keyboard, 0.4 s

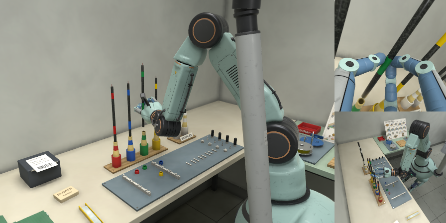R -94 370 1140, -39 -1 92, 92 1 39, 6, tips 0 -17 147, 6 5 145, -6 5 146. Base. Camera 603, 0 33 94, 100 -1 0

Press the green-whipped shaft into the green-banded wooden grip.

> d1 f20 w2 x6
